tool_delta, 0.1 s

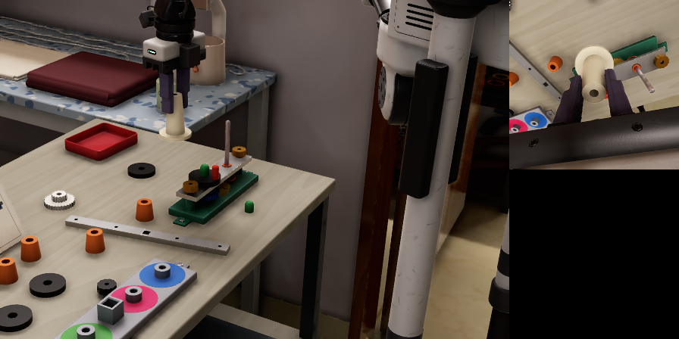R -119 536 1398, 0 100 0, 61 0 79, 27. Base. Camera 716, 2 43 90, 100 -4 0

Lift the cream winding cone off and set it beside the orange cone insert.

R522466539500501500473 B500500500
